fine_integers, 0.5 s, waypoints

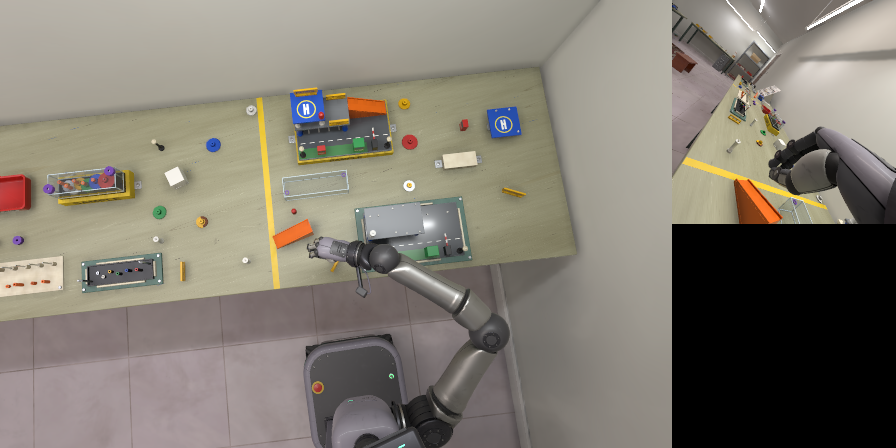R 522 61 164, 8 48 -87, 44 77 46, 0, tips 13 36 103, 20 43 105, 5 44 105, -9 35 51. Base. Camera 405 18 1319, 16 -2 -99, -15 -99 0
52218,6085,16417,-7138,-29226,-7759,0,1260,3585,10348,2005,4331,10497,550,4356,10474,-874,3499,5055,0,0,0

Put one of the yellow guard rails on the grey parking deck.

50182,1022,7866,-9938,-29757,28,0,1258,3633,10318,1911,4296,10489,546,4407,10454,-873,3448,5109,-2,-7,0
